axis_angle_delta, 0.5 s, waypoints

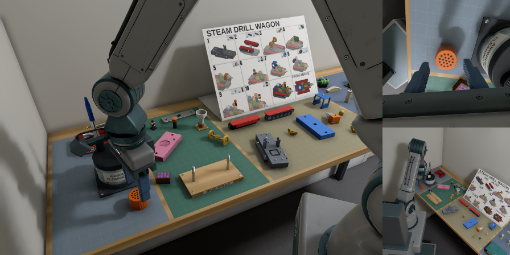R 497 -37 854, 1 0 -100, 85 -52 1, 56. Base. Camera 233 294 1267, 32 -77 -55, -93 -36 -3

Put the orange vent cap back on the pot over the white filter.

position: 0.2 0.2 -3.2
base: 0.0 0.0 0.0
